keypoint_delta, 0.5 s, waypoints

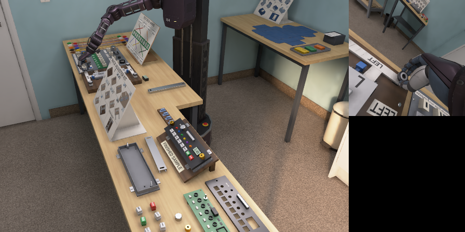R -597 873 1893, -1 100 -4, -92 -3 -39, 21, tips 13 21 104, 21 56 106, 5 54 105, -8 34 49, -17 32 46. Base. Camera 1707, 0 55 83, 100 0 0

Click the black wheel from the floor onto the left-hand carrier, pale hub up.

R500511499488500495514501507t503523492i497488497m500489495r500500499l501500500 B500500500
